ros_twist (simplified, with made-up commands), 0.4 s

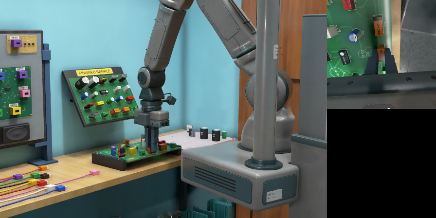R 413 155 36, -1 0 -100, -97 -25 1, 12. Base. Camera -937 1014 407, 82 -55 -15, -56 -83 0

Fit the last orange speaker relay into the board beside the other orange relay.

twist: {linear: {x: 0.000, y: 0.000, z: 0.008}, angular: {x: -0.01, y: -0.01, z: 0.01}}
gripper: {position: 0.022}
cmd_vel: {linear: {x: 0.000, y: 0.000}, angular: {z: 0.000}}
